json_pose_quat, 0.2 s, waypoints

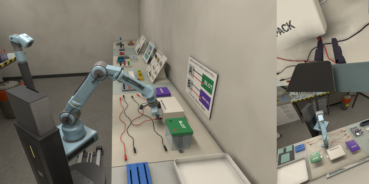R 387 -506 71, 19 -26 -95, -86 -52 -3, 22. Base. Camera -526 -983 749, 74 51 -44, 56 -83 -2
{"arm": {"position": [0.387, -0.506, 0.071], "rotation": [0.067, 0.858, -0.487, 0.150], "gripper": 0.022}, "base": [0.000, 0.000, 0.000]}

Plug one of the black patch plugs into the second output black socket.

{"arm": {"position": [0.329, -0.545, 0.091], "rotation": [0.059, 0.739, -0.657, 0.137], "gripper": 0.017}, "base": [0.000, 0.000, -0.001]}
